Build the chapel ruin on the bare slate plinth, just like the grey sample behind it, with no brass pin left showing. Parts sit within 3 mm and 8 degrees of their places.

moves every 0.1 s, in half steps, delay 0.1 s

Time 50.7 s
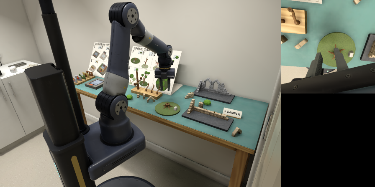C526 R527622507501600500597499478030e484513456

R399522570501466502500
R402526567501466502500
R410534561501470502500
R429538549501476502500
R457540530501486502500
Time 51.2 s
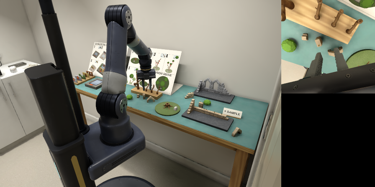C526 R501629526501600500600499508030e478515466

R484536512501494502500
R496522501
hold
hold
hold
hold
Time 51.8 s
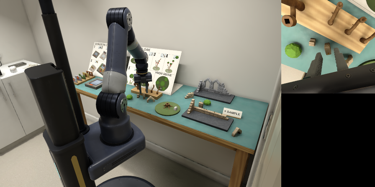C526 R497635529500600500599500512030e477517473

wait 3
R502500499
R500504497502506499500
R500508497502510499500
R500510497500508500500
R500512497500506500500
R500512497500504500500
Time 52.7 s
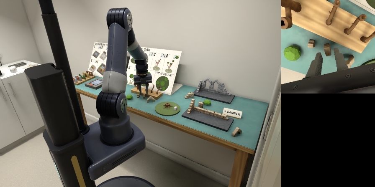C526 R498637529501600501600499507030e478518474

R500510497500502500500
R500510500
R500510500
R500510497
R500510497
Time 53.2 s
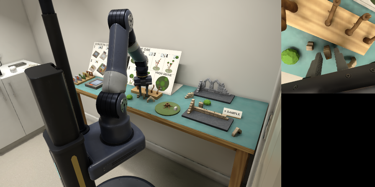C526 R497641529501600501600499505030e478519476

R500508497
hold
hold
R502500499500500500470
hold
hold
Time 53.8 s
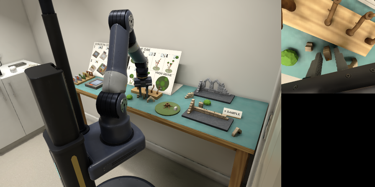C526 R498642529501600501600499505030e479520477

hold
hold
hold
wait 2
R500478497
R503454495
